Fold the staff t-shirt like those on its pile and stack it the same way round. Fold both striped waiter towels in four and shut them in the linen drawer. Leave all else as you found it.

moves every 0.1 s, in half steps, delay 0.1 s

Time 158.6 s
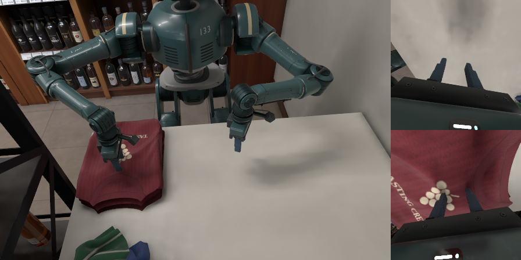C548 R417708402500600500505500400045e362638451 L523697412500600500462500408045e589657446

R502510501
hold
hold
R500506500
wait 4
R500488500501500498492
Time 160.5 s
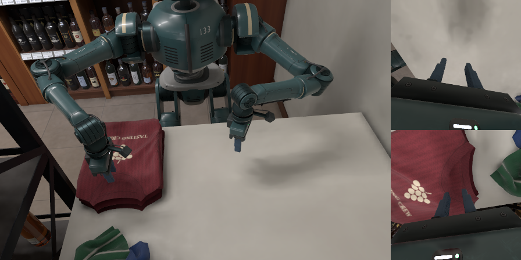C548 R417695378500600501504501400029e374634438 L523697412500600500462500408045e589657446

R500502422
R502504421
R501508423
R501526431
R500544439498500499500
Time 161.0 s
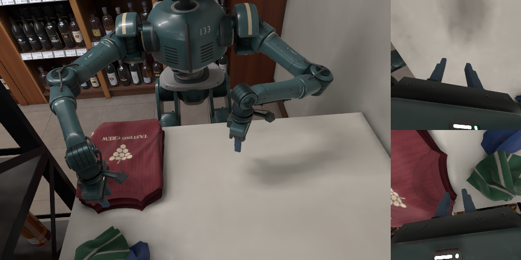C548 R417698357500600501504501400029e391637427 L524697412500600500462500408045e589657446

R499546456
R499534470
R499518483
hold
hold
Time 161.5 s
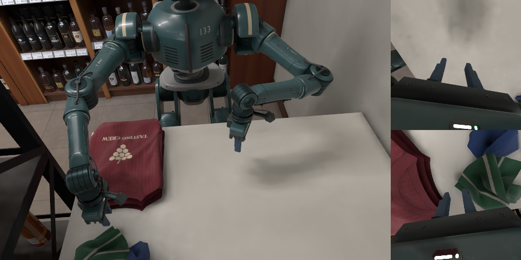C548 R417706350500600501504501400029e401641423 L523697412500600500462500408045e589657446

hold
R499508497
R499518496
R501528492
R501534490
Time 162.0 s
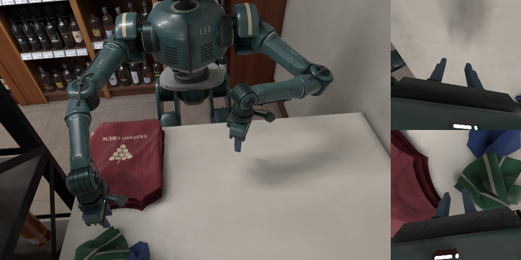C548 R417709349500600500504500400029e403643422 L523697412500600500462500408045e589657446

R501540490
R501538492
R501532496
R501522498
R500512500
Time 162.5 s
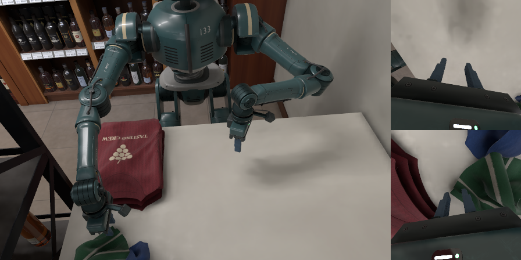C548 R417718348500600501504501400029e410649421 L523697412500600500462500408045e589657446

hold
hold
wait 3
R501506498498500499500
R501518498
R501522498
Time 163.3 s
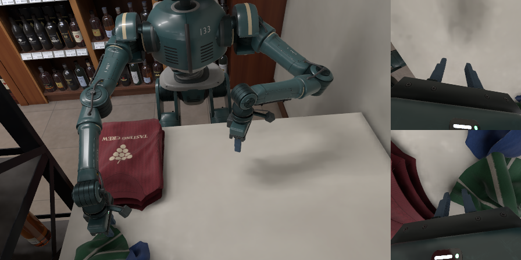C548 R417719348500600500504500400029e411650421 L523697412500600500462500408045e589657446

R501516498
R502510501
R500508500500500500497
R500510500500500500490
R499508502500500500505
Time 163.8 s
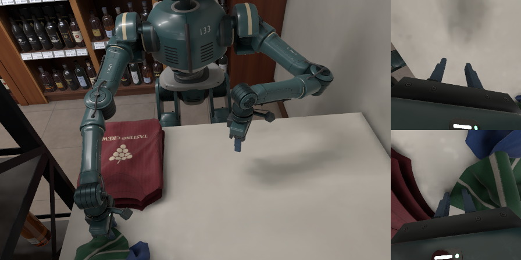C548 R417722348500600500504500400019e413651421 L524697412500600500462500408045e589657446

R499508502500500500509
hold
hold
L501500498
hold
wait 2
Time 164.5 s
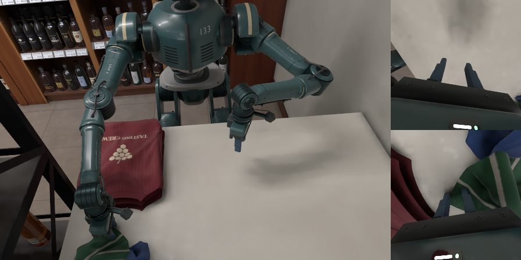C548 R417722348500600499504499400028e412651421 L524697412500600500462500408045e589657446

hold
hold
R500508500500500500497
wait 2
R500508500500500500497
hold
R500508500500500500497
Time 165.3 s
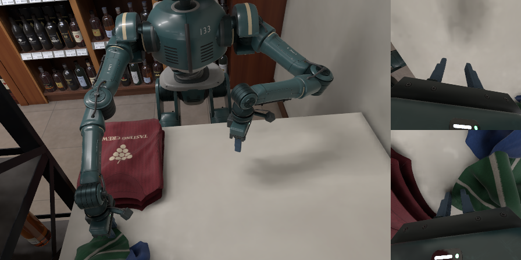C548 R417722348500600499504499400023e413651421 L524697412500600500462500408045e589657446

hold
R500508500500500500497
hold
R500508500500500500497
hold
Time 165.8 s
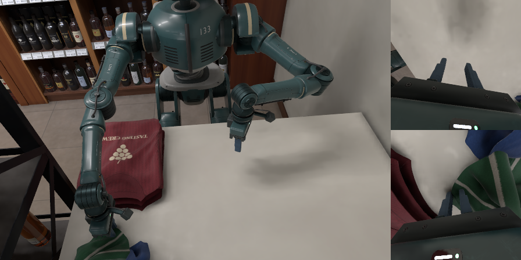C548 R417722348500600499504499400015e413651421 L524697412500600500462500408045e589657446

R500508500501500498497
hold
R499508502500500500497
hold
R498508499500500500497
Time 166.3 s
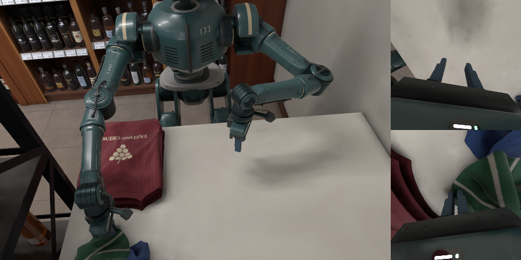C548 R417722348500600499504499400005e412651421 L524697412500600500462500408045e589657446

hold
hold
hold
R499510502
hold
hold
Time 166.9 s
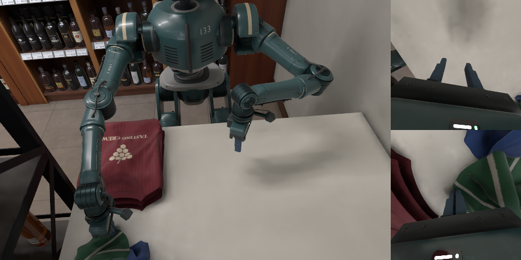C548 R417722348500600499504499400003e412651421 L524697412500600500462500408045e589657446

R499492502502498501497
R499474502
R500446500498500499500
R502428501496500501500
R501420498492500499500
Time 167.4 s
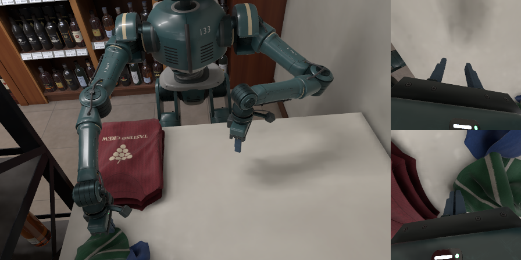C548 R417712347500600498505498400002e405645422 L524697412500600500462500408045e589657446

R503422497490500499500
R503422497488500498500
R503422497487500500500
R504422495487500500500
R506422495487500500500
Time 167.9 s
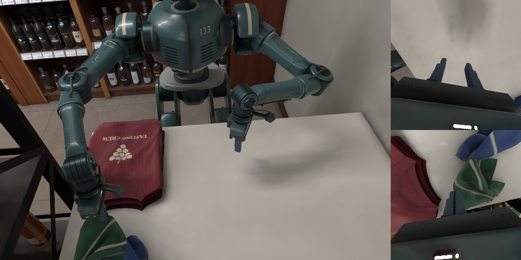C548 R418692346500599488505488401002e395634425 L524697412500600500462500408045e589657446

R505422497488500498500
R507422498488500498500
R511424497485500500500
R516422497481500500500
R515422499482500498500
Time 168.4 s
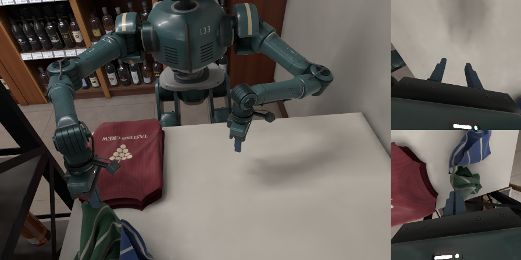C548 R420671345501597475505475403002e390625428 L524697412500600500462500408045e589657446

R515424499482500498500
R517424499484500499500
R518422497484500499500
R517422499481500500500
R517424499481500500500
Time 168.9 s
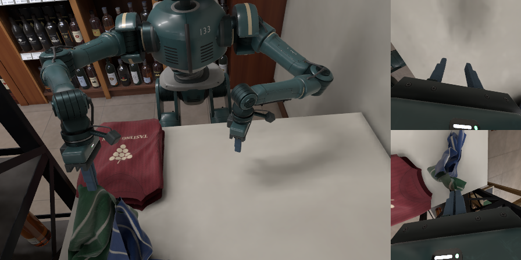C548 R425648345502590457504457410002e389617431 L524697412500600500462500408045e589657446

R518422502482500498500
R522422503482500498500
R523422505482500498500
R522424505481500500500e505468512
R522424505481500500500e507466513
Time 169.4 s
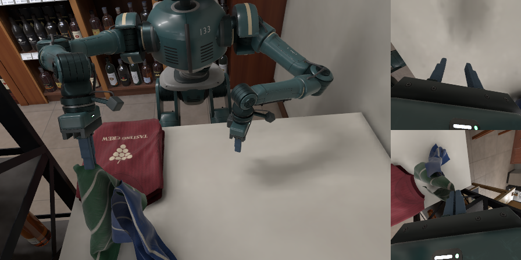C548 R430629345503583444504444417002e389609434 L524697412500600500462500408045e589657446

R522426505482500498500e509468511
R518440504485500500500
R512456502490500499500
R506476500494500500500
hold
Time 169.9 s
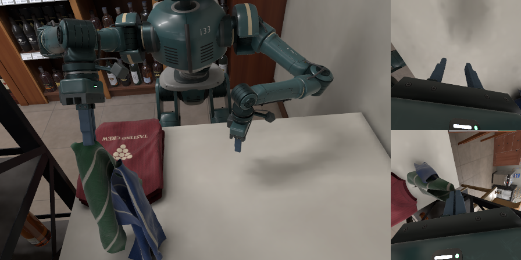C548 R435612346503575433503433425002e392603436 L524697412500600500462500408045e589657446

hold
hold
hold
hold
hold
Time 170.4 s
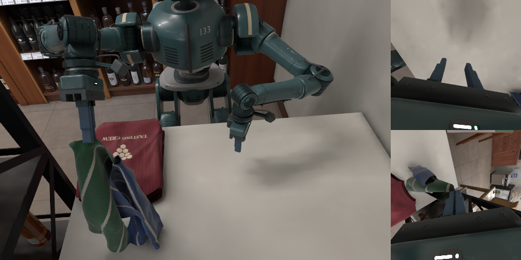C548 R435612346503574433504433426002e392603436 L524697412500600500462500408045e589657446

hold
hold
hold
hold
hold
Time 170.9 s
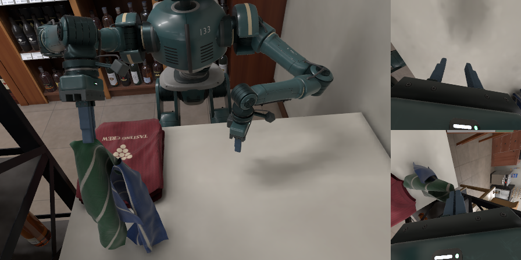C548 R435612346503574433504433426002e392603436 L524697412500600500462500408045e589657446

hold
hold
hold
hold
hold
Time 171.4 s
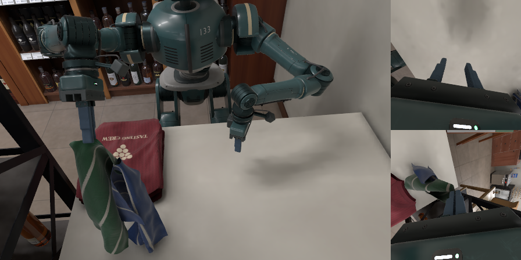C548 R435612346503574433504433426002e392603436 L524697412500600500462500408045e589657446

hold
hold
hold
hold
hold
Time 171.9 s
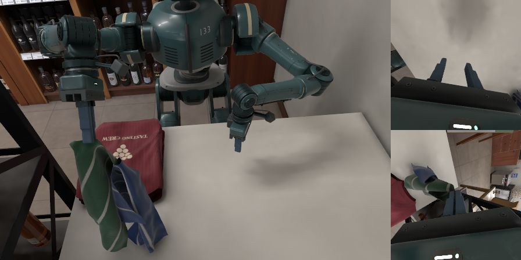C548 R435612346503574433504433426002e392603436 L524697412500600500462500408045e589657446

hold
hold
hold
hold
hold
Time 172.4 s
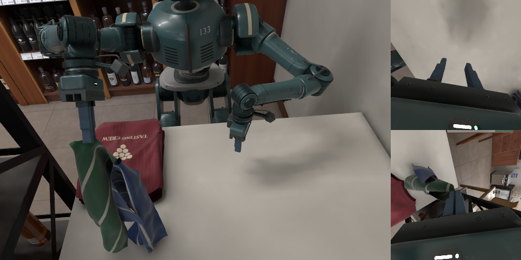C548 R435612346503574433504433426002e392603436 L524697412500600500462500408045e589657446

hold
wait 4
R507492498496500499500
R514482494494500498500
R526472489490500499500
R532466485487500500500
